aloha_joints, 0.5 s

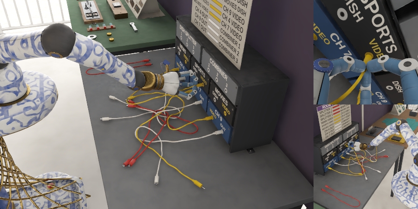R joints 48 66 42 97 -18 -37 30, 757 -149 954, 96 0 -28, 13 -87 48, 4, tips 0 -9 133, 9 5 133, -10 6 133. Torso joints 571. Base. Camera 319 -1071 1628, 23 76 -60, 96 -29 -1
[0.842, 1.147, 0.734, 1.692, -0.308, -0.644, 0.521, 0.03, 0.000, -0.009, 0.133, 0.009, 0.005, 0.133, -0.010, 0.006, 0.133, 0.571, 0.000, 0.000, 0.000]

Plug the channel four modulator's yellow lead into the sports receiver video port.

[0.811, 1.174, 0.730, 1.620, -0.304, -0.610, 0.522, 0.00, 0.000, 0.002, 0.125, -0.006, -0.004, 0.121, 0.004, -0.002, 0.122, 0.571, 0.000, 0.000, 0.000]
